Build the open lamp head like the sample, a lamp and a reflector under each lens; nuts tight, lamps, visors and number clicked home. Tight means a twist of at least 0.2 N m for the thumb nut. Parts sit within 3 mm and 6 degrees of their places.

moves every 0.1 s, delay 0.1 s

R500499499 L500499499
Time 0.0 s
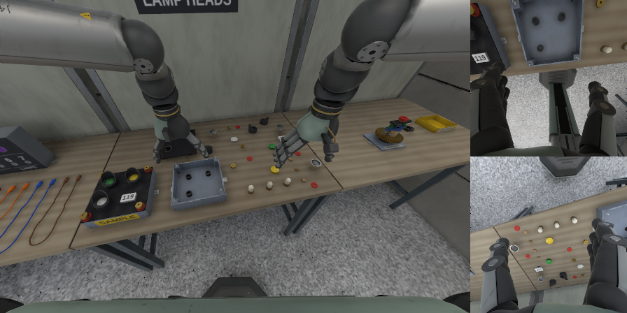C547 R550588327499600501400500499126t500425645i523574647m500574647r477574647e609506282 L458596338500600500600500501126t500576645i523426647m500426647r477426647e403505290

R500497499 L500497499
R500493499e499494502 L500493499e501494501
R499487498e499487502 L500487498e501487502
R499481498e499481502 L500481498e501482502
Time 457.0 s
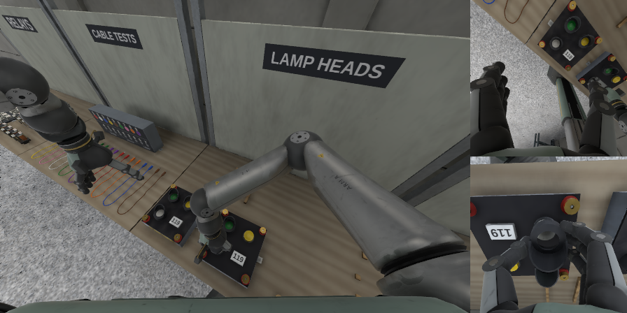C547 R482678294499600500409499540052t500464645i523526647m500534646r477524647e544574317 L406608321500600500598500519126t500576645i523426647m500426647r477426647e367524260

R505510498
R503516498
R501516498
R500512499e495505498
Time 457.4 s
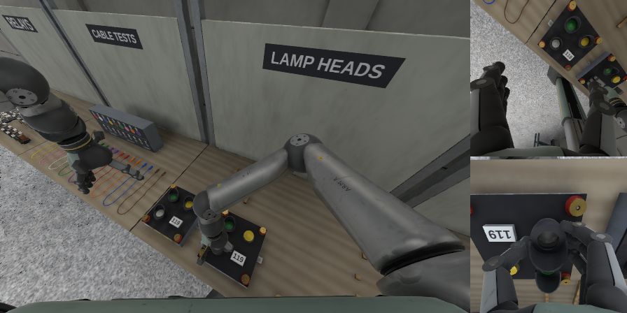C547 R483683294499600500408500539052t500464645i523526647m500534646r477524647e544578317 L406608321500600500598500519126t500576645i523426647m500426647r477426647e367524260

R501506499
R501501499501500500500
hold
hold
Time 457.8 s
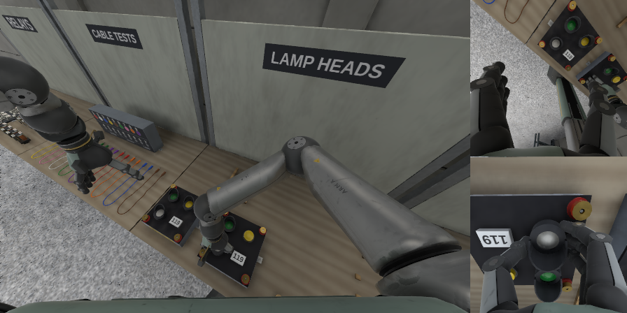C547 R483685294499600500408499539052t500464645i523525647m500533646r477524647e543577317 L406607321500600500598500519126t500576645i523426647m500426647r477426647e367524260

Rt500533489i500481493m500483496r500483494
Rt500541483i500476491m500479494r500478492
R501504500m500478494
R501506500t500542482
R501509499
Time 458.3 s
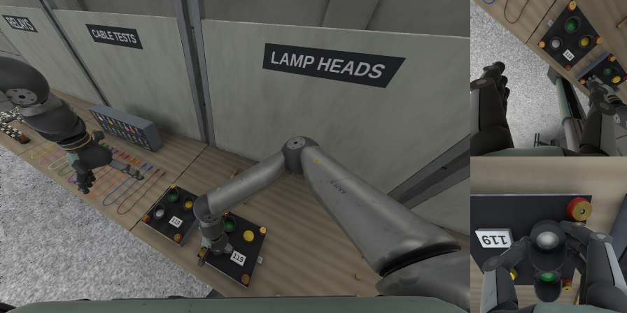C547 R483685294499600500408499539051t500464645i523524646m500533646r477523646e543578317 L405607321500600500598500519126t500576645i523426647m500426647r477426647e367524260

R501512499
R501514500
R501516499
R501516499
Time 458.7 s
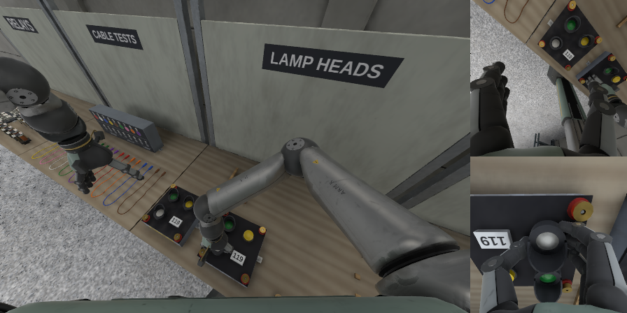C546 R482686294499600501408499539051t500463644i523523645m500532645r477522645e543578317 L405608321500600500598500519126t500576645i523426647m500426647r477426647e367524261

hold
R502515499
hold
R502514499
R502510499
R502505499
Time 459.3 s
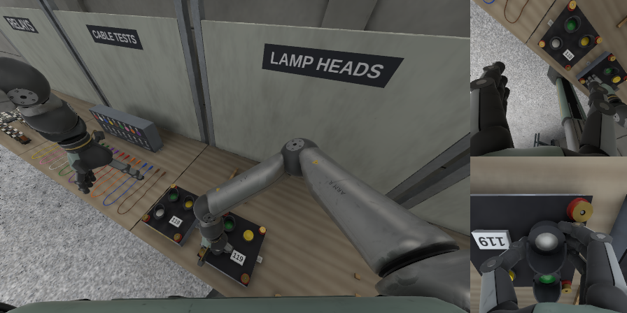C546 R482686295499600501408499538051t500463644i523522645m500531644r477521645e543578317 L405608321500600500598500519126t500576645i523426647m500426647r477426647e367524261

R502501499
R502497499
R502497499
hold
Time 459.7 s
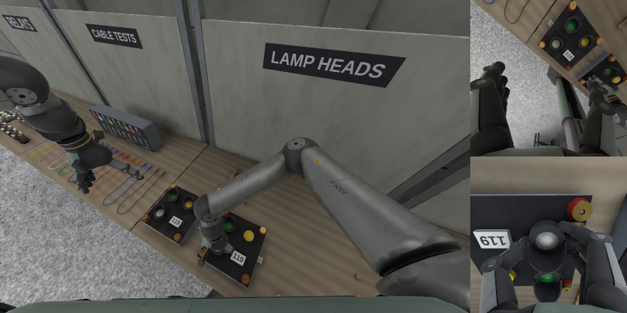C547 R483685293499600501408499539051t500463644i523523645m500532645r477522645e544578316 L406607321500600500598500519126t500576645i523426647m500426647r477426647e368524259

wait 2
R501497499t500533489i500483495m500484497r500483495
Rt500512498i500494499m500494499r500494499
R501496499t500499500i500499500m500499500r500499500
Ri500500499m500501500r500501500
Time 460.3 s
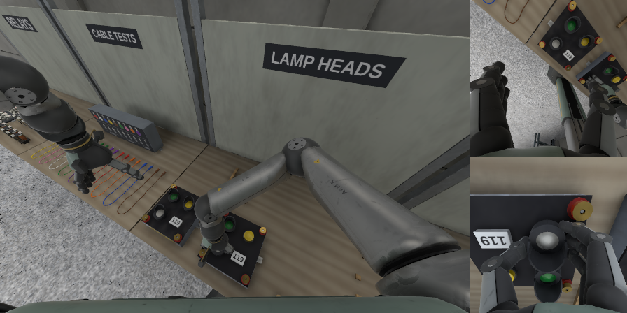C547 R483685293498600501408498539052t500462644i523524646m500532646r477523646e544578316 L406607321500600500598500519126t500576645i523426647m500426647r477426647e367524259

Rt500500499i500500499
Rt500500499i500500499m500501500r500501500
Rt500498500i500502500m500503500r500502500
Rt500494500i500509500m500507500r500509499
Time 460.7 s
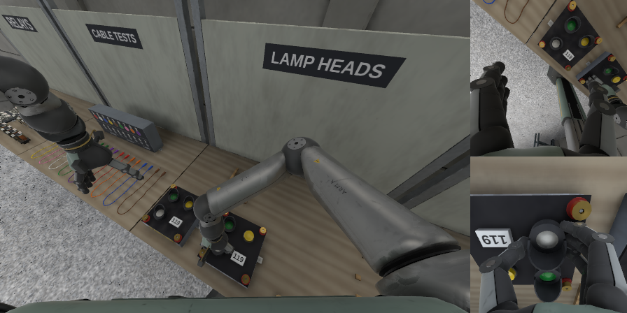C547 R483685294499600500408499539057t500460644i523526646m500534646r477525646e544578316 L406607321500600500598500519126t500576645i523426647m500426647r477426647e367524259

Rt500490500i500518500m500510500r500519499
Rt500493501m500507501r500518500
R501495499t500497501i500509501m500503501r500511501
R501488499t500500501
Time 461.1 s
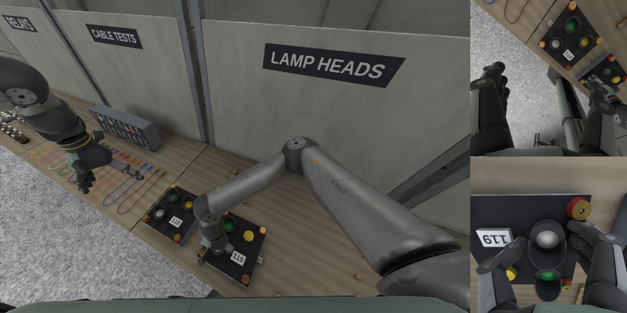C547 R483684294499600500408499539072t500453644i523540646m500542646r477539646e543578316 L406607321500600500598500519126t500576645i523426647m500426647r477426647e367524260

R502479500t500502500
R501472499t500503500
R501473499e500480503
R501478499
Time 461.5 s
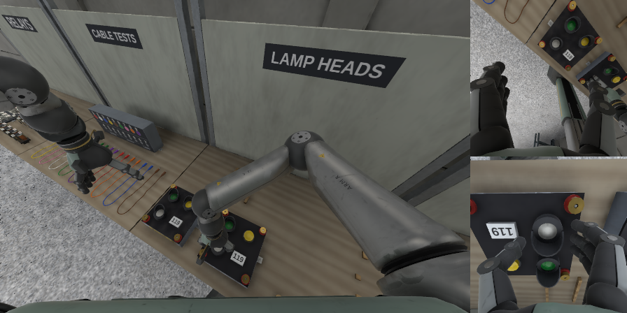C547 R483676294499600500408499539071t500454645i523543647m500543647r477543647e545573318 L406607321500600500598500519126t500576645i523426647m500426647r477426647e367524259

R501487499
hold
R501499499
hold
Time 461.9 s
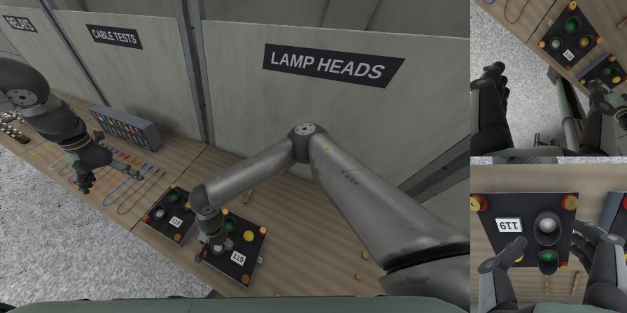C547 R483671294499600500408499539070t500455645i523543647m500543647r477543647e545568318 L406608321500600500598500519126t500576645i523426647m500426647r477426647e367524260

hold
hold
hold
R502500498
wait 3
R512493502t500497500i500504500m500504500r500503500
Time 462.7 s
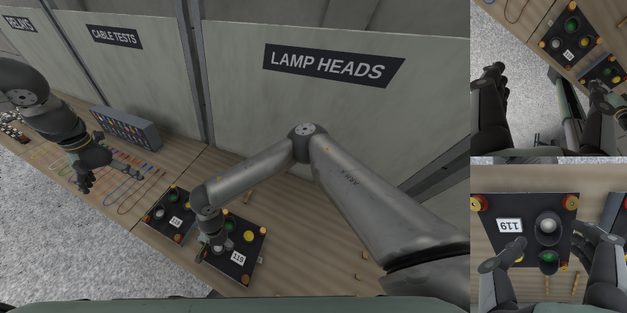C547 R483671293499600500408499539070t500455645i523543647m500543647r477543647e545569318 L406608321500600500598500519126t500576645i523426647m500426647r477426647e367524260

R524488505500501500500t500495500i500505500m500505500r500505500
R539492509500503500500m500505500
R551500512500504500500
R555504513500504500500
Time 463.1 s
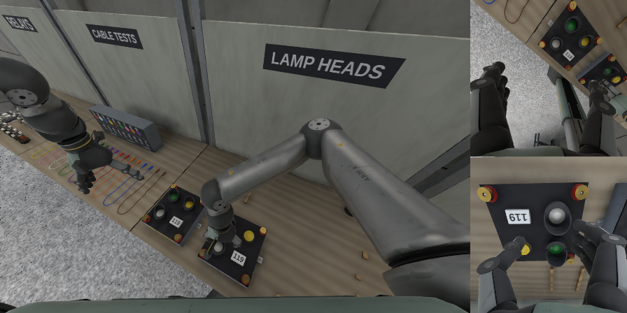C547 R493668296499600500409499541077t500452645i523547647m500547647r477547647e555566320 L406608321500600500598500519126t500576645i523426647m500426647r477426647e368524260

R555505513499504500500e556494496
R555505513500504500500
R554504513500504500500
R553504512500504500500
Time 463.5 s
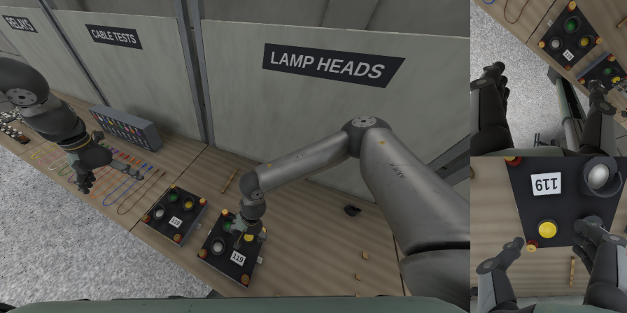C547 R516670302499600500411499546080t500451645i523547647m500548647r477548647e579564318 L405608321500600500598500519126t500576645i523426647m500426647r477426647e367524259

R554504512500504500500
R554505513500504499500e550495477
R554505513500504499500e545493475
R554504513500504500500e544492471
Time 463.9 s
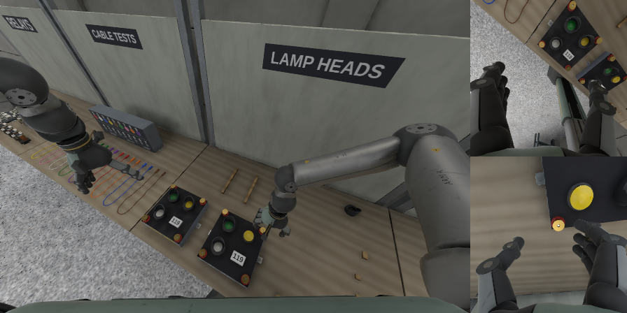C547 R539672308499600500414499551080t500451645i523547647m500548647r477548647e603563309 L405608321500600500598500519126t500576645i523426647m500426647r477426647e367524259

R554504513500504500500
R553504513500504500500
R554505513500504500500e536505464
R554505514500504500500e531507465
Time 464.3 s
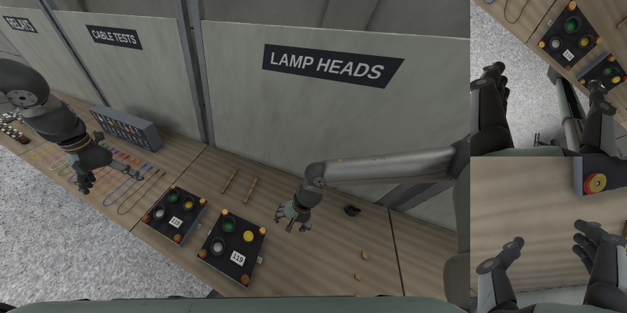C547 R562675314499600500417500556080t500451645i523547647m500548647r477548647e621561295 L405608321500600500598500519126t500576645i523426647m500426647r477426647e367525259

R554505513500504500500e524504469
R554504514500504500500e519498474
R552504513501504499500e514501478
R552505514501504499500e512508479
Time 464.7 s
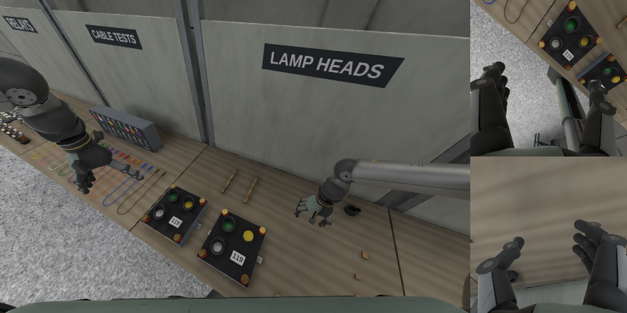C547 R586676320499600500421499561080t500451645i523547647m500548647r477548647e633562281 L405608321500600500598500519126t500576645i523426647m500426647r477426647e366524260

R552504513500504500500e509504484
R553504513500504500500
R553504514500504500500
R553504513500504499500
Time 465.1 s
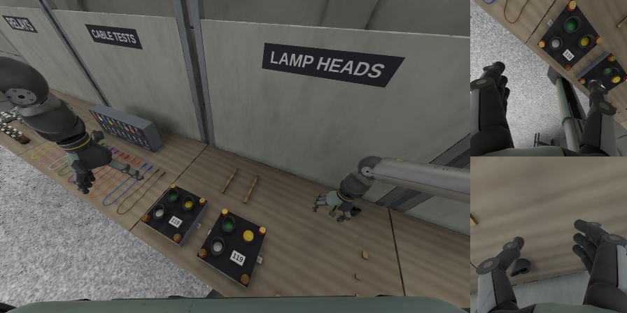C547 R609678327499600500425499566080t500451645i523547647m500548647r477548647e637563273 L405607321500600500598500519126t500576645i523426647m500426647r477426647e366524260

R553504514501504499500
R552504514501504500500
R552505513500504500500
R550504512500504499500e490503516
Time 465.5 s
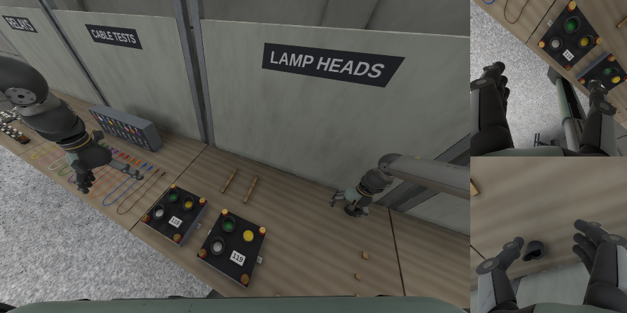C547 R636681334499600500429499571080t500451645i523547647m500548647r477548647e636565274 L405607321500600500598500519126t500576645i523426647m500426647r477426647e366524260

R546504511500504499500
R532507509
R516511503
R505507500
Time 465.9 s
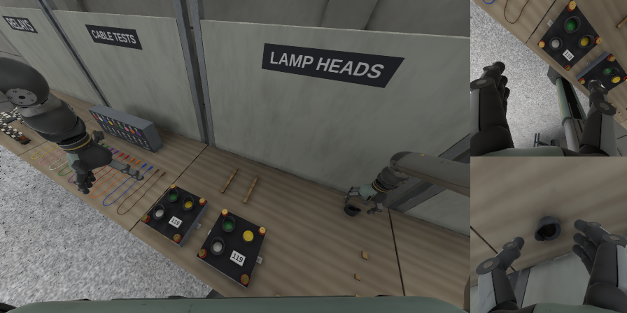C547 R652684338499600500432499574080t500451645i523547647m500548647r477548647e632569280 L405608321500600500598500519126t500576645i523426647m500426647r477426647e366524259

hold
hold
hold
hold
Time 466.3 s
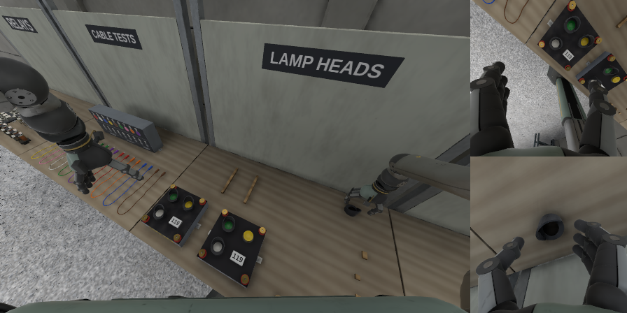C547 R653686338499600500432500574080t500451645i523547647m500548647r477548647e632569280 L405608321500600500598500519126t500576645i523426647m500426647r477426647e366524259

hold
R498499500
R498498500
hold
